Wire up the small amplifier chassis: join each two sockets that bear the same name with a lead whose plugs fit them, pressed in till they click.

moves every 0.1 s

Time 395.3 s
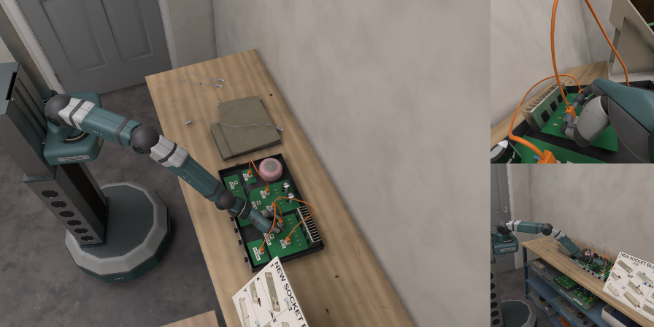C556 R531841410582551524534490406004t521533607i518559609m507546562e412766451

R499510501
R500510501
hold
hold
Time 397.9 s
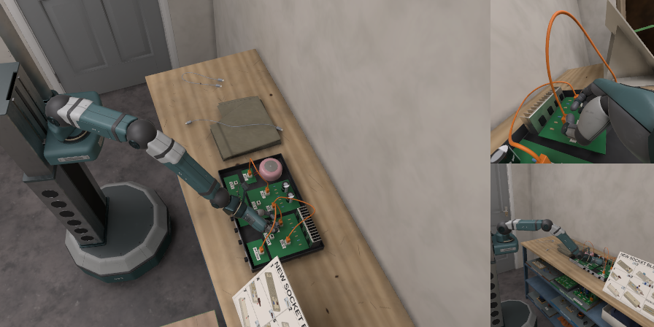C556 R526836409582552523532491406001t518534606i518558607m507543574e411757450

Rt500502499i500497499m500500499
Rt500500501i500502501m500500501
Rt500503501i501496501
Rt500503501
Rt500504500i500495500
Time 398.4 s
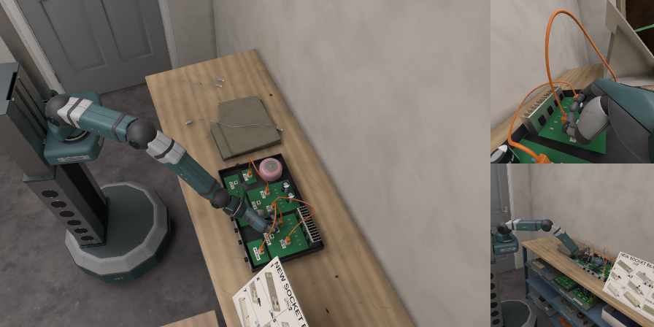C556 R526836409582552523532491406000t518537607i519555608m506543575e411757450

Ri500495499
R499499500t500504500
R496496499500500500500
R491491497500501500500t500504500
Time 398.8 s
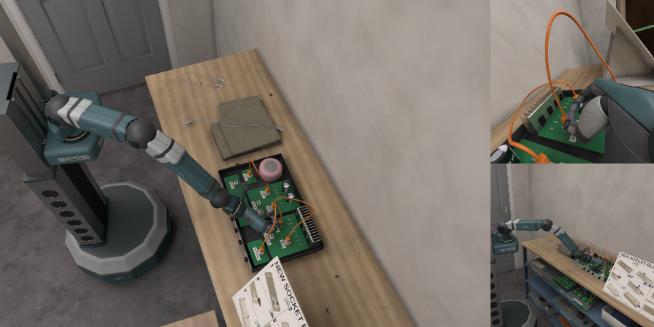C556 R526836409582552523532491406000t518540607i519552608m506543575e411756450

R482484495500502500500t500501498i501497498m500500499
R474476493500502500500t500502498m500500497
R467468492500503500500
R464463491500504500500m500500497
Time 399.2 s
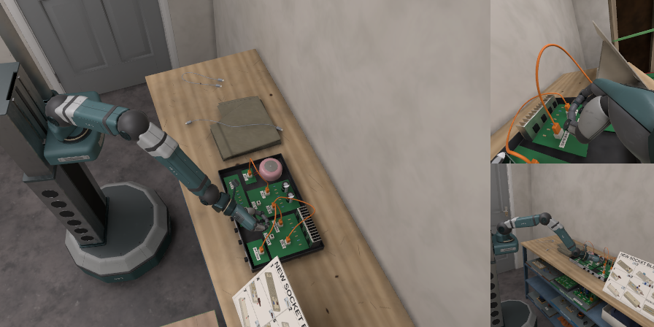C556 R515826406583552520529491405000t518540606i520551608m507543572e407741449

R465458491500504500500m500500497
R470455493500503500500
R482456496m500501498
R493461498
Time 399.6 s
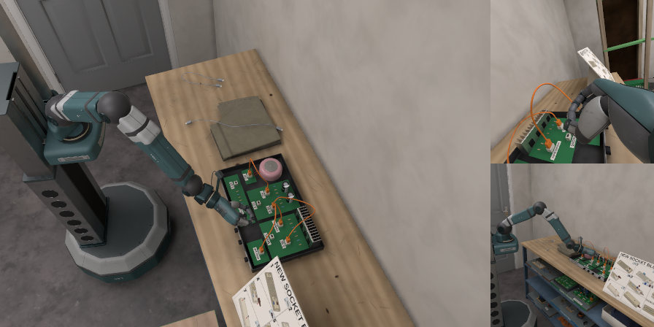C556 R502807402584551516524490403000t518540606i520551608m507543569e397722450

R499472500500500501500t500502499i500498499
R500482500t500501499m500500499
R500491500
hold
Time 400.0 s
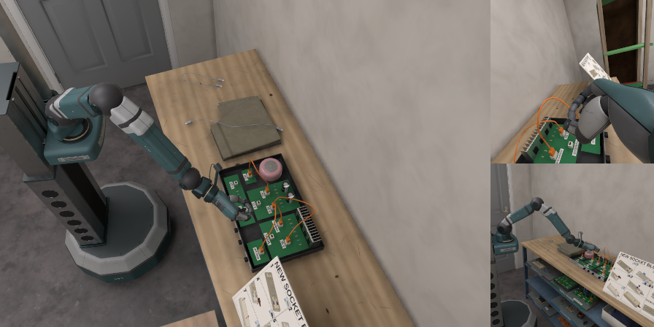C556 R502799402584552516524491403000t517540606i519551608m507544568e394716452

hold
R499498503498499501500
R496496507496497503500t500498500i500503500m500500502
R492494513492495506500t500492500i499510500
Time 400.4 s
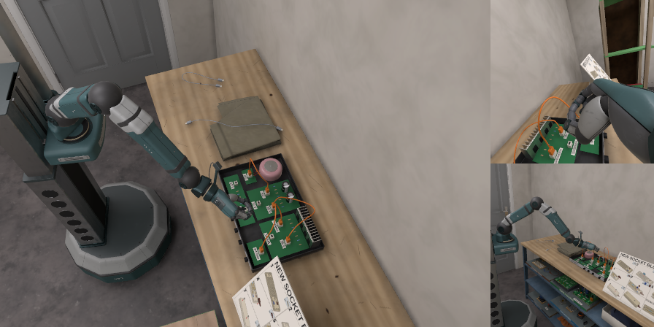C556 R501798404583554516526488404000t517539606i519552608m507544568e393715453

R488492519487492509500t500488501i498515500m500500502
R484488524483489512500t500489501m500500505
R482487527482488514500t500494500
R483487529481487514500
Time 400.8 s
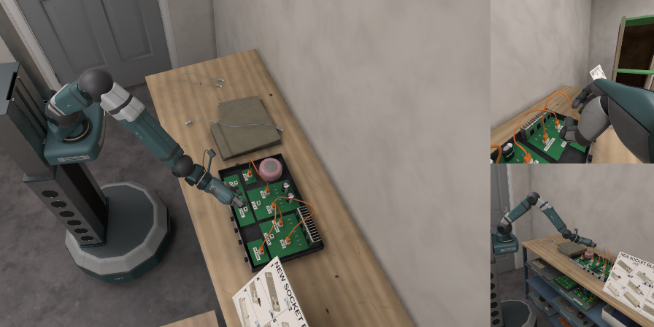C556 R494794413570570513543473414013t517527607i518566608m507544573e387706458

R485490530481486514500
R487493531481485513500
R490497531481484513500
R493500531480484512500
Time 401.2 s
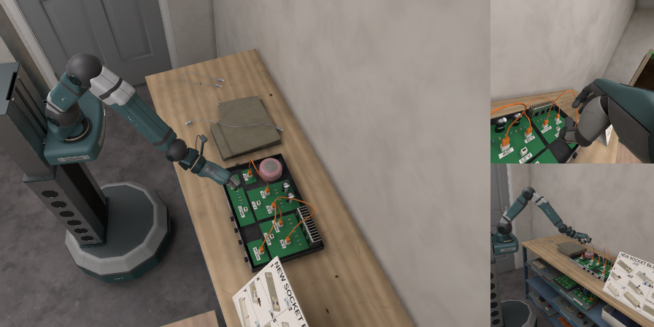C556 R487792425553585503566461436013t517527606i517567608m507544574e380699464

R494502530481483511500
R494503531481483511500
R494502531481483511500
R494503530481482510500
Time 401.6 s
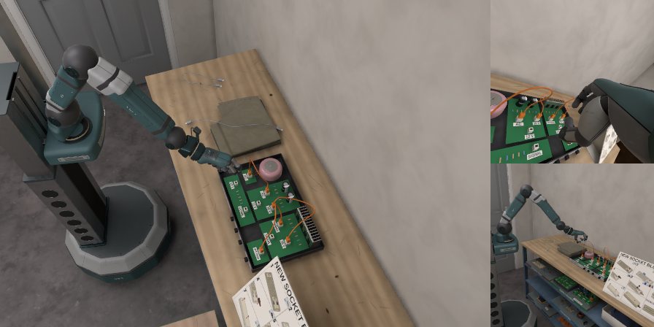C556 R484793436540591491583459463013t517527606i517567608m507544574e378696470

R494503530481482509500
R494504530482482509500
R494504530482482509500
R495507531481481508500
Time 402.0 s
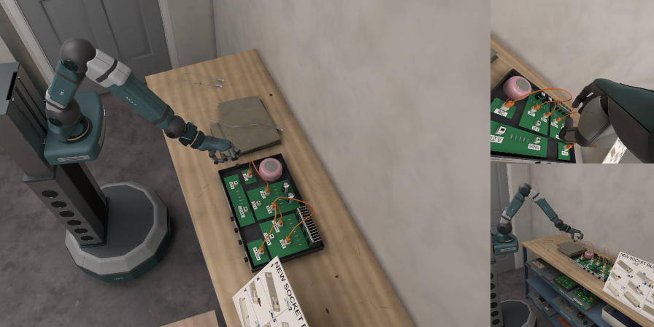C556 R481795449532591472595467502013t517527606i517567608m507544574e376693474

R497510533481480506500
R500514534482480505500
R503517535483481505500
R505520535483481504500
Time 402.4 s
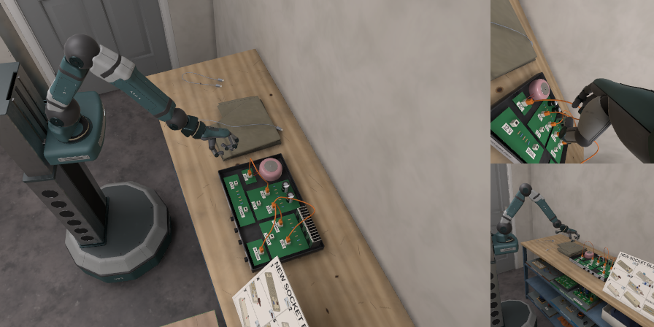C556 R480800462535583457591481537013t517527606i517567608m507544574e378694479

R506520535484481503500
R505518532485483503500
R504516528487485502500
R503511520491489501500
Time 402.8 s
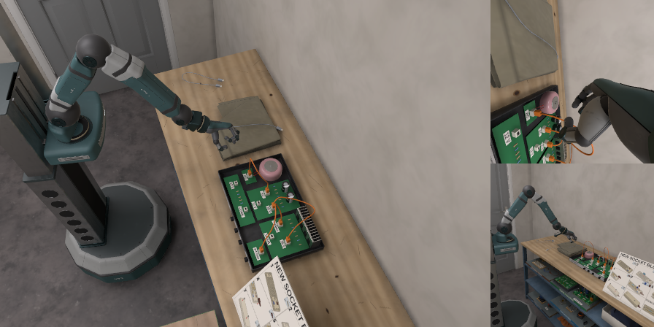C556 R483808475544574449578496562013t517527606i517567608m507544574e384698483

R502507513495494501500
R501503507498497500500
hold
hold
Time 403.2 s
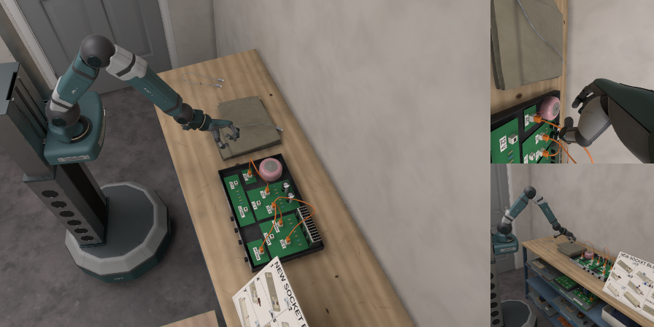C556 R484809478547572448574500567013t517527606i517567608m507544574e386699484

hold
B496500504
B486500516
B471499533
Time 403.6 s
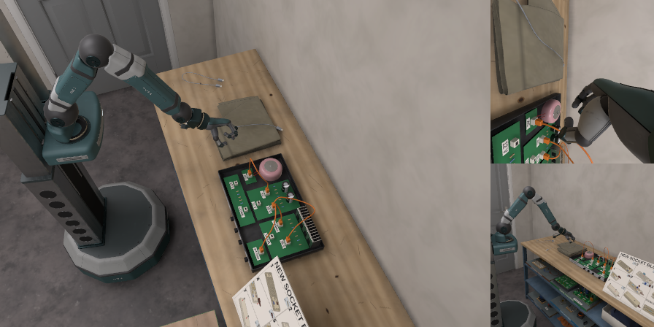C556 R481810482548572450572500569013t517527606i517567608m507544574e383699485

R497498501500500500500 B457498549
B448497560
B443497565
R500500500 B442496565
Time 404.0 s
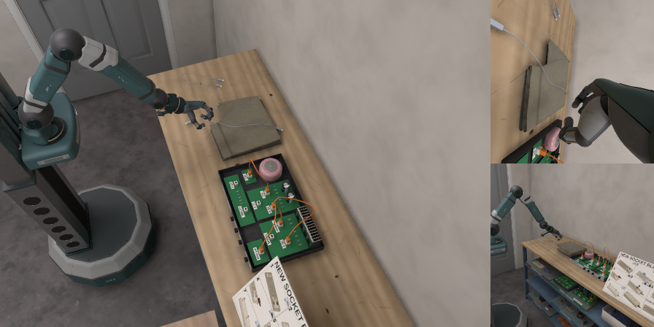C556 R459809504555572458561500579013t517527606i517567608m507544574e361699492

B446497560
B455498550
B467499535
B482499520
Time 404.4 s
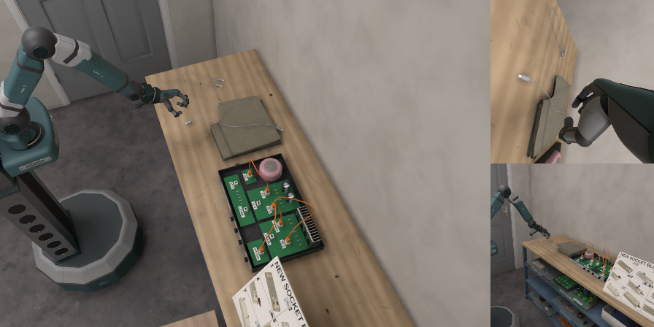C556 R433809521561572467547500588013t517527606i517567608m507544574e340699494

R502501500 B498500508
B513500507
B526500514
R501501500 B538500523
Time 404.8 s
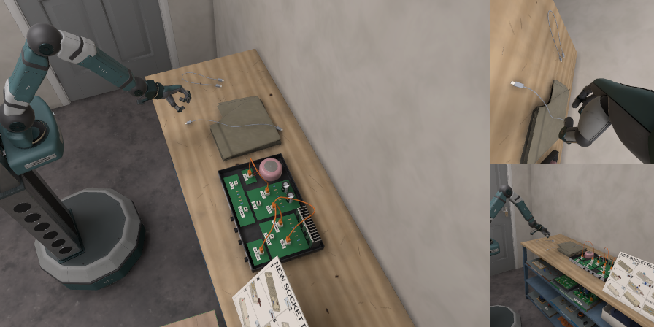C556 R436809527562572469545500589013t517527606i517567608m507544574e343699498

R501501501 B548501530
R501501501 B556501535
B561502538
B563502539
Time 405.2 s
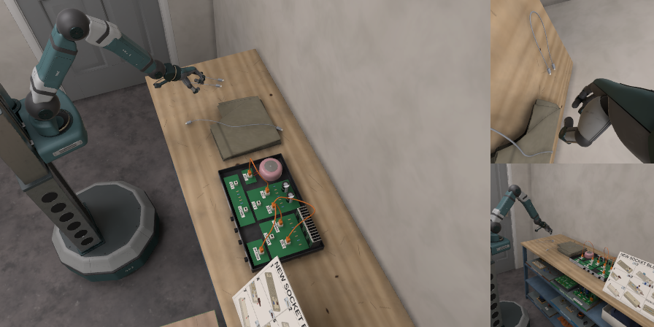C556 R452810559565572476534500594013t517527606i517567608m507544574e360699516

B562502538
B558502534
B551501531
B541501525
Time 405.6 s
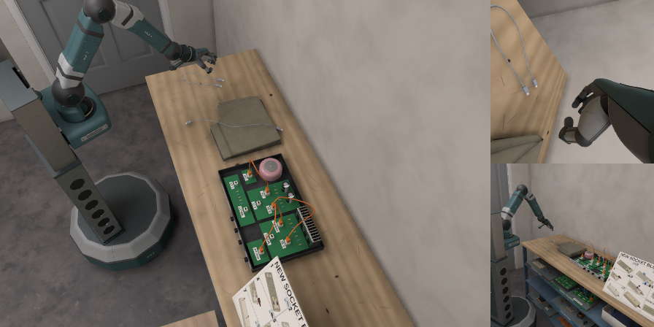C556 R463810588567572482525500597013t517527606i517567608m507544574e376699537

B530500519
R499499499 B517500510
hold
hold
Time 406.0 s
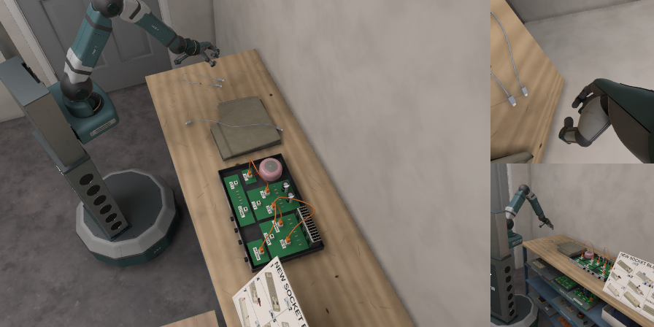C556 R465810596568572484522500597013t517527606i517567608m507544574e381699545

hold
R500500500
hold
hold
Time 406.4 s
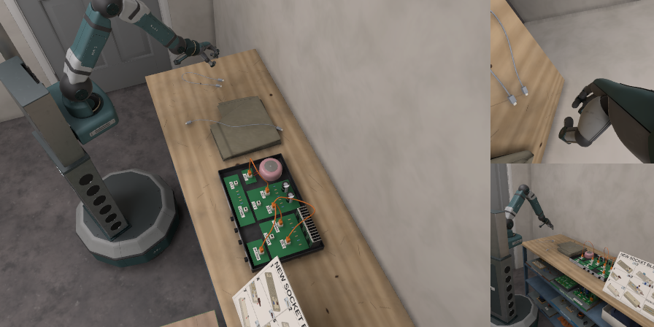C556 R465809595568572484523500597013t517527606i517567608m507544574e381699544

hold
hold
R500505500
R500511500
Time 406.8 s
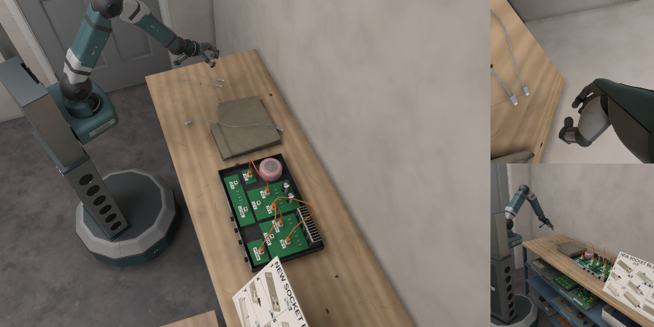C556 R465810595568572484523500597013t517527606i517567608m507544574e382700545

R500522500
R500532500
R500542501
R500547501
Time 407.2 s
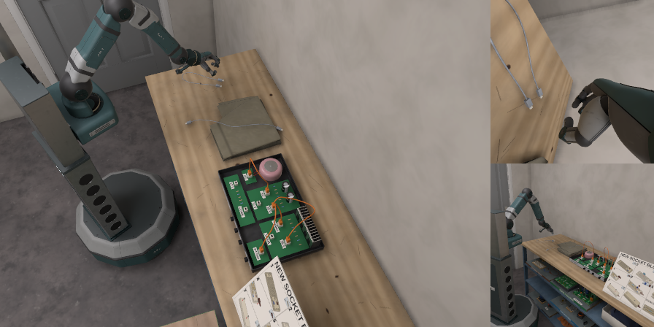C556 R465826595567572484523500597013t517527606i517567608m507544574e388707549

R500544501
R499536500
R499525500
R499515500
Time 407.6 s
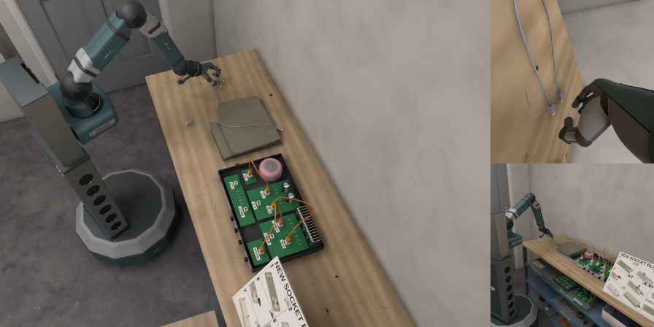C556 R465839595568572484523500597013t517527606i517567608m507544574e396718555

R500507501
hold
hold
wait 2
R499506499
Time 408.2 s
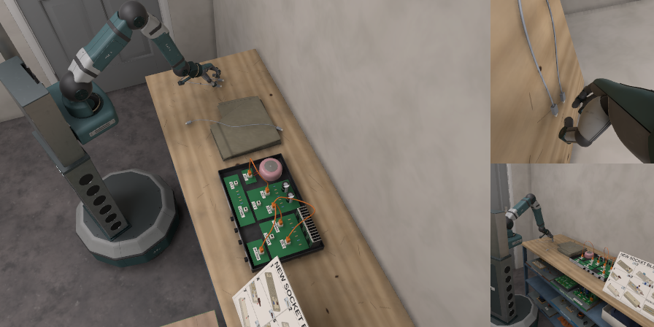C556 R465841596568572484523500597013t517527606i517567608m507544574e397719555

R499513497
R500517496
R499518496
R499514495500500500500
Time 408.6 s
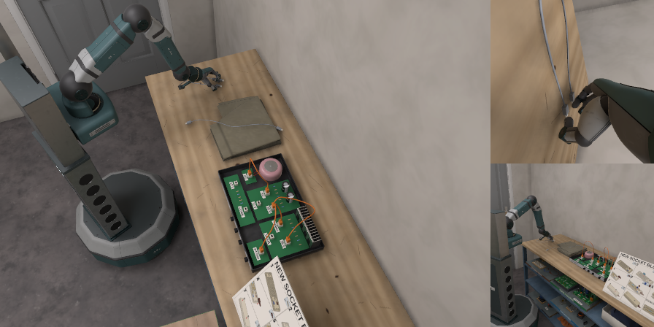C556 R465847594568572484523500597013t517527606i517567608m507544574e400724557

R499509495500501500500
R499503497
hold
hold
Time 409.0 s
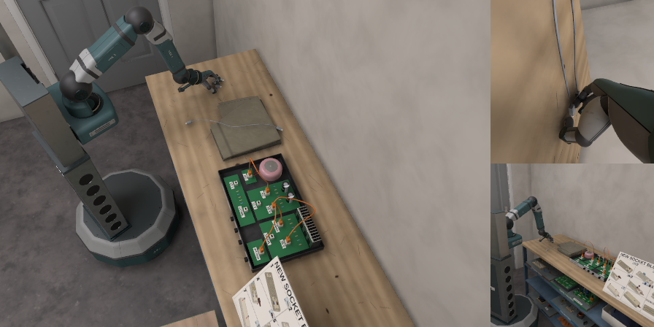C556 R464850593567572484524500597013t517527606i517567608m507544574e401726557

hold
Rt500505500i500495500
R499501500500499499500
Ri501495500
Ri501495500
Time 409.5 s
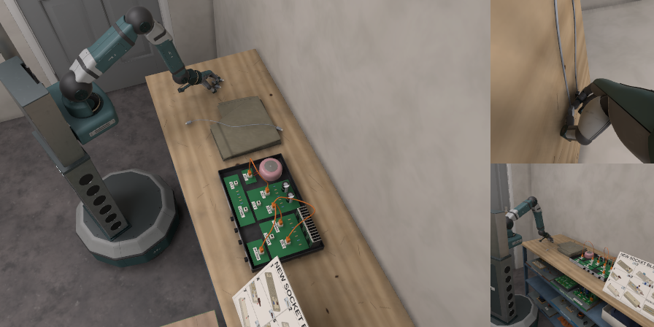C556 R464850593568571484523500597007t517532606i518563608m507544574e401726557

Ri501495500
R500500500t500498500i500495500
R500497499t500496500i500495500
R500491499i500495500
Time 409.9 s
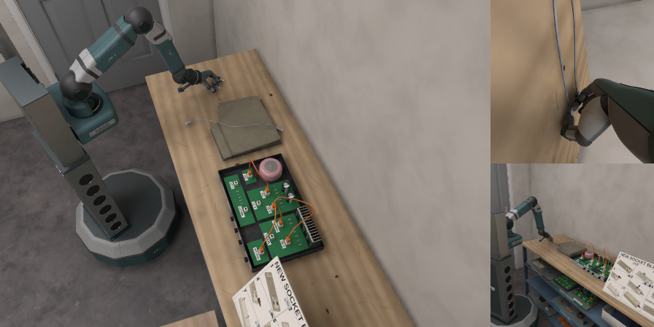C556 R464849593568571484523500597005t517531606i518558608m507544574e400726557

R500483500i500495500
R500478500i501495500
R500479500t501508497i501494496m500500499
R500483500t500504500i500498499m499500500
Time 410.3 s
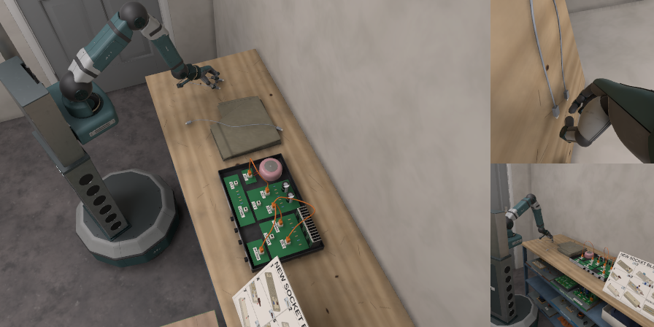C556 R464841593568571484523500597003t517530606i519551607m507544574e397719554

R501490500t500504501
Rt500503502i500501502m500500501
Rt500504501
Rt500505500
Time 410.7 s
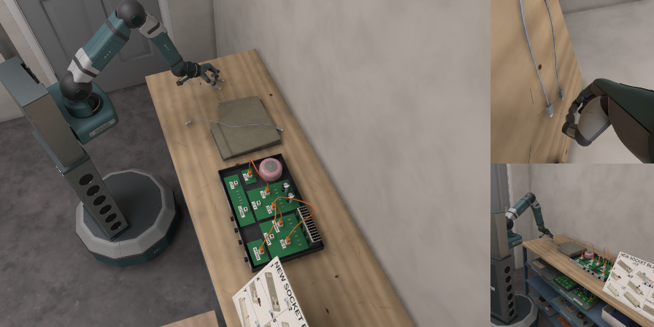C556 R464839593568571484523500597000t518536607i519551608m506544574e396717554

Rt500497499i498510500
Rt500490501i498515500
Rt500490501
hold
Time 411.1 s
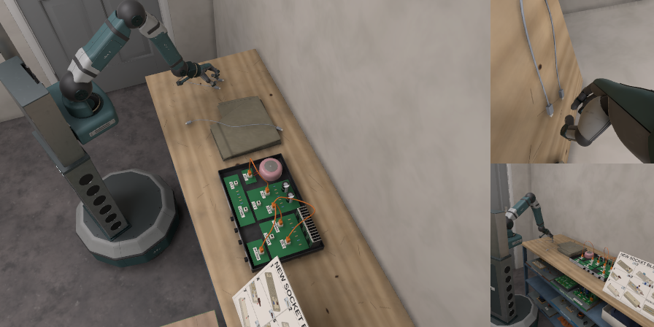C556 R464839593568571484523500597010t517529607i518564608m506544575e396717554

Rt500498499
hold
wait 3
R500503499500500501500
R499507498
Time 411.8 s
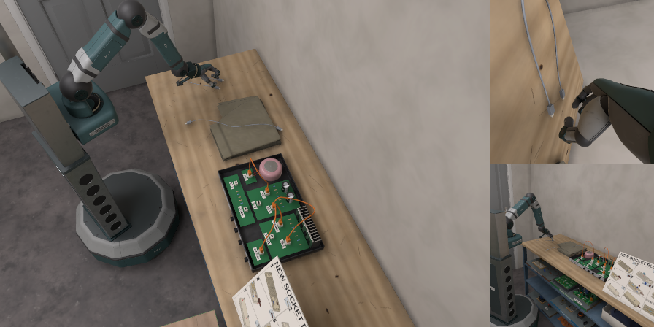C556 R464840593568572484523500597012t518528606i518566608m506544575e396717554

R499511498
R500514498500500501500
R500517498
R500518499500500500500
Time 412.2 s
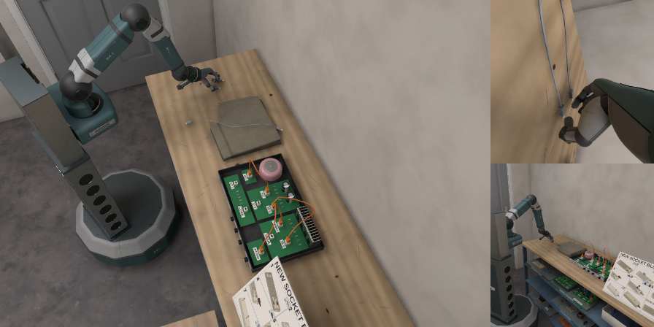C556 R464846592567572483524501597012t518528606i518566608m506544575e399722555

R500515500
R500510500
hold
R500501500
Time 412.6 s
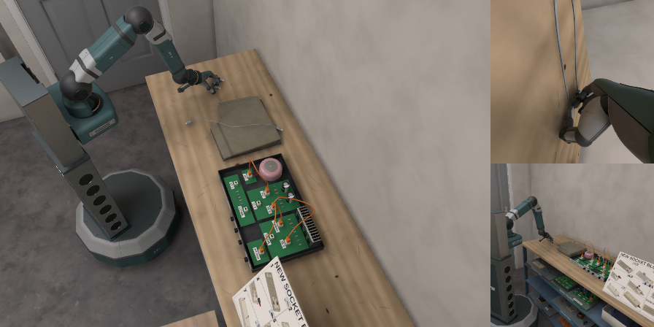C556 R464850592567572483524501597012t517528606i518566608m506544575e400725556

hold
Ri500501500
R499501500t500505500i500495500
hold
R499501499
R499501499i501495500
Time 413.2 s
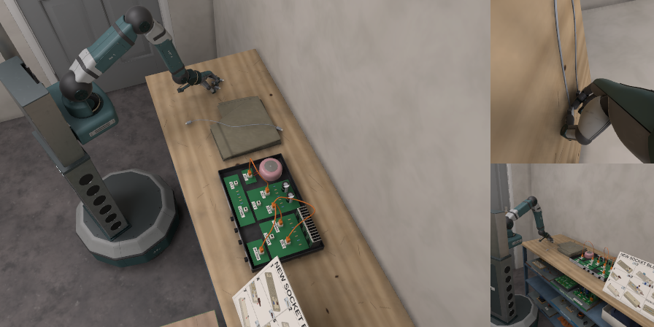C556 R464850592567572483524500597006t517532606i518562608m506544575e400725556

Rt500501500i500495500
Rt500502500
Rt500503500i500495500
Rt500503500i500495500
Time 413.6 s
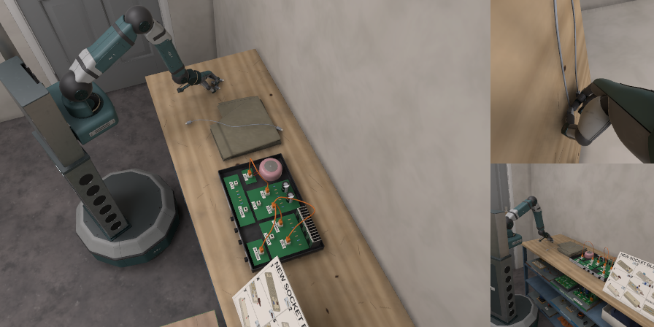C556 R463849592567572483524500597002t517534607i518558608m506544575e400725556

Rt501502498i501496498m500500499
Rt501510494i502490493m500500497
Rt503517489i504484488
Rt503519488i504483488m500500497
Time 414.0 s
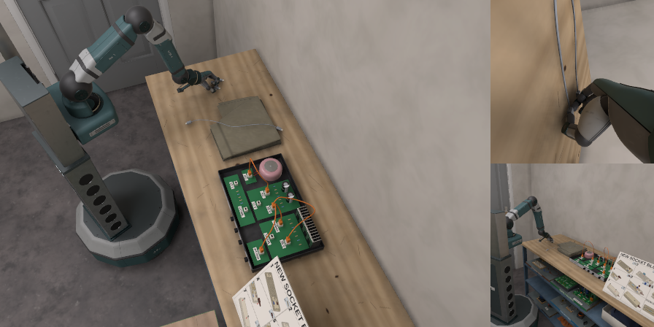C556 R463850592567572483524500597001t518534606i518557607m507544572e400725556

R500500500t503520488i504481488m500500497
R500497500m500500497
R500493500i504481487m500500497
R500485500500500499500t502517490i503484490m500500497
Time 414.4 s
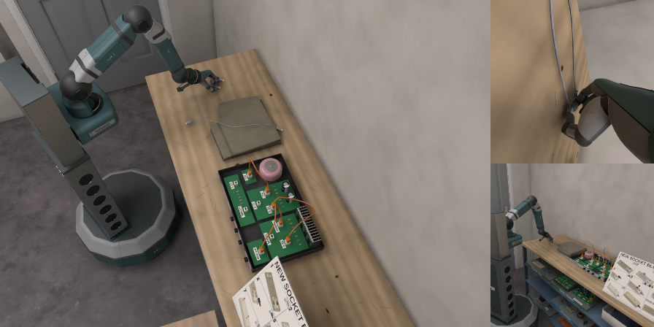C556 R463847592567572483524501597001t518534607i519557608m507544568e400724556

R500479500t501513492i502488492m500500497
R500478499t501510495i502491495m500500497
R501481499m500500497
R501488500m500500497
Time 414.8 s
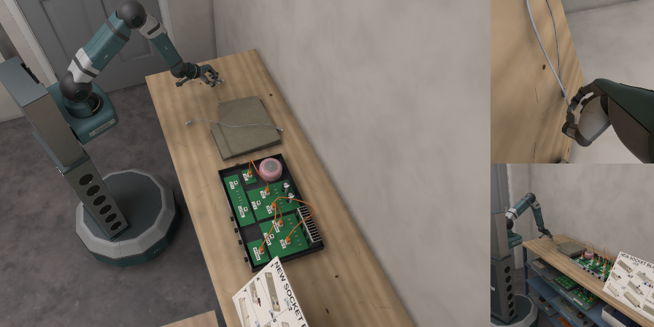C556 R463840592568572483523500597001t518535606i521557608m507544565e396717554

hold
hold
hold
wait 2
R500495500
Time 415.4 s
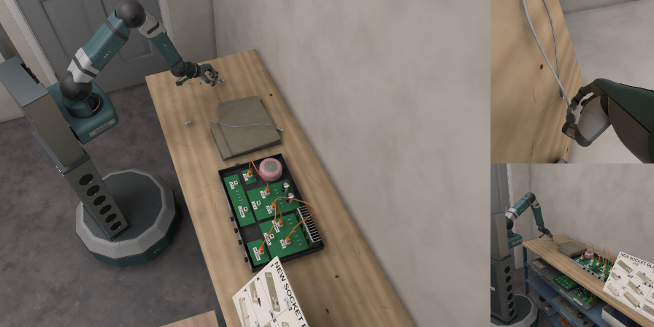C556 R464838592568572483523500597001t517535606i521557608m507544563e396717553

R500488500
R499476499
R499464499
R500453499
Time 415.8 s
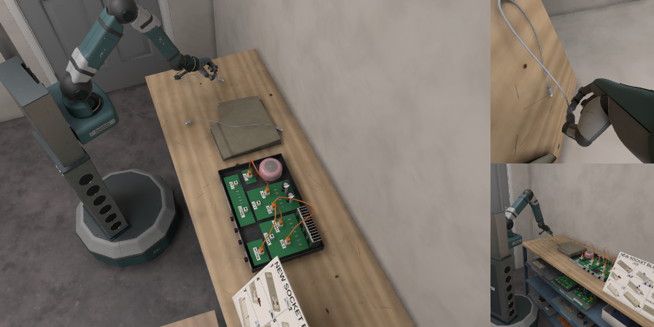C556 R463826592568572483523500597001t517535606i521557608m507544563e391709550

R500445499
R499441498
R499440497
R500439496500501500500t503509495i500491494m500501500
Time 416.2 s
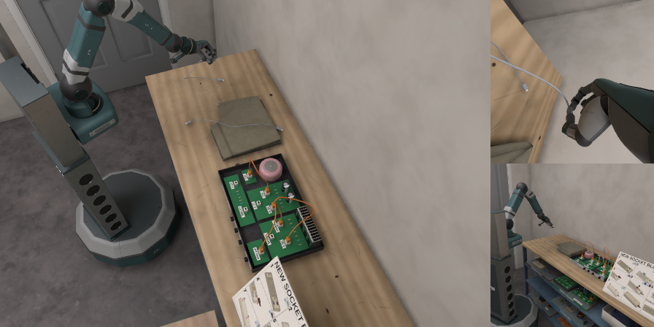C556 R463801591568572483524500597001t517535606i521557608m507544563e377695541

R500440494
R499441492500501500500
R499441491500501500500i499491494
R499441489500502500500
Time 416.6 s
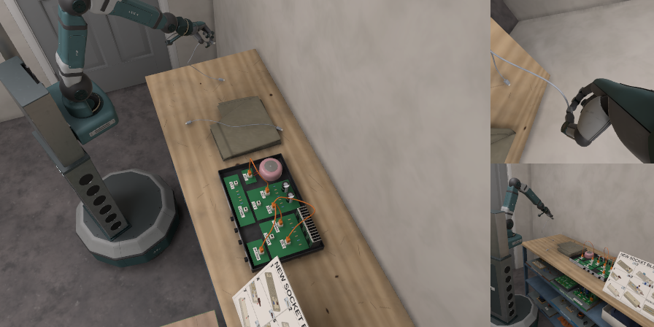C556 R462778588568571482525500597001t519534606i520557608m507545563e362686530

R499442485500503500500
R500448475500504500500
R501456467500506500500i502491495
R501462463500507500500t501511495
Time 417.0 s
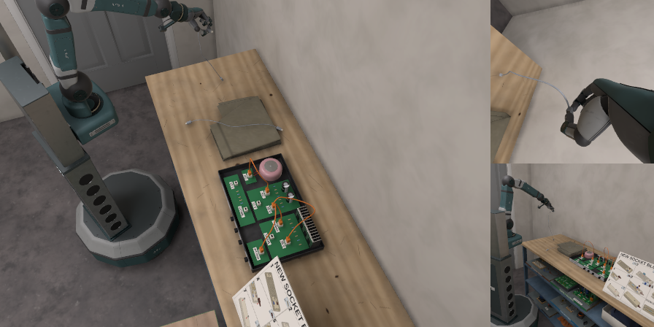C556 R462755579567571479531500595002t520534606i518557608m507545563e349683521

R501466461500507500500t501513493i503489493
R501469458500508500500t501515492i503487492
R502471453500509500500t501516491i500484489
R503476448499511501500t503518489i499482487
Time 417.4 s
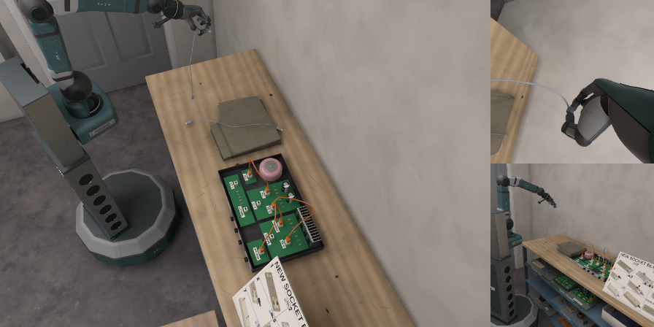C556 R462740558563571470543500590001t519535606i519557608m507545563e339682515

R503482444499512501500t503520487i504481486
R503487441500513500500
R503491439500514499500
R503494437499514500500
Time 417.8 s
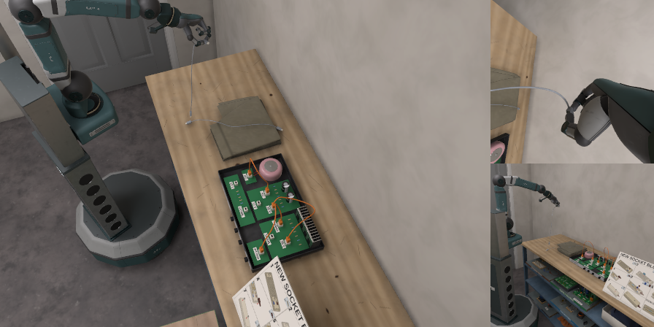C556 R462735537557572460558499582001t519535606i518557608m507545563e332682514

R503496437499514500500
R503497437499514500500
R503498437499514500500
R502498436500515500500
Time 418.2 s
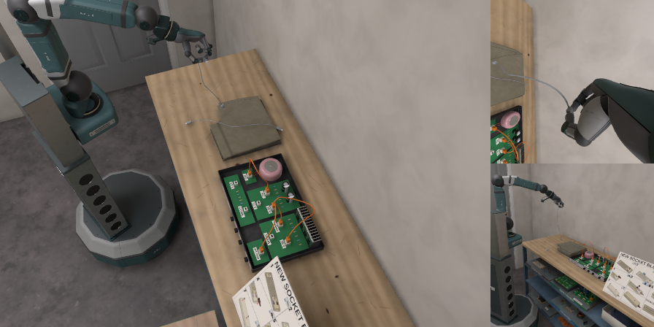C556 R462733508547572448575500567001t519535606i518557608m507545563e331682515

R502499436500515500500
R501500436499514500500
R501501436499514500500
R501502436499514500500
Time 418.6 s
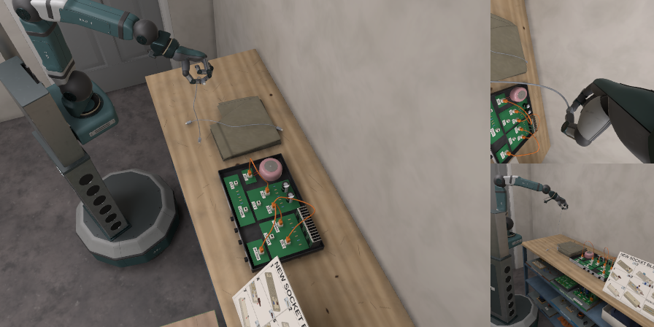C556 R462733482535572440587500550001t519535606i518557608m507545563e334682516

R500503436499513500500
R500504436499513500500
R499504436500513500500
R499505436500512500500
